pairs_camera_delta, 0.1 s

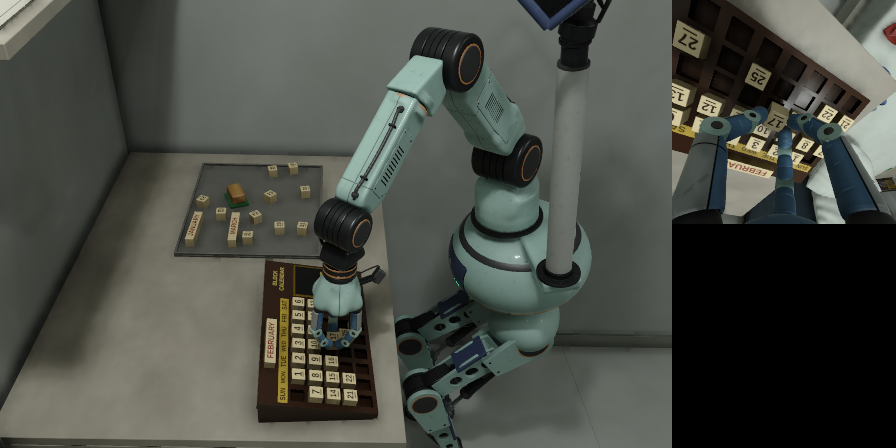R -4 213 1180, -6 84 54, 6 54 -84, 19, tips 0 -29 148, 9 6 148, -9 7 148. Base. Camera 960, 2 -80 -60

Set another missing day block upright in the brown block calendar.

position x=+0 y=+0 z=+0 rotation rx=-0.5 ry=+0.3 rz=-0.2 grip=-15 thumb thumb_x=+0 thumb_y=+9 thumb_z=-3 index index_x=-1 index_y=-5 index_z=-1 middle middle_x=+2 middle_y=-6 middle_z=-2 | base forward=+0 left=+0 turn_left=+0.0
